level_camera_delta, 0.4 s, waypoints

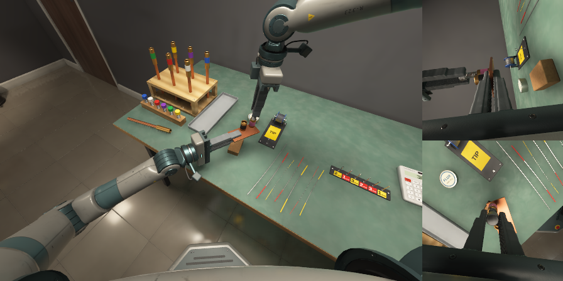R 152 386 440, -2 100 -1, -5 -1 -100, 23. L 92 465 395, 90 1 44, -1 100 -1, 6. Camera 580, 0 78 62, 100 0 0

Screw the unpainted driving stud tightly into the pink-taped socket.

R500501500500503500511 L499499499501500499494
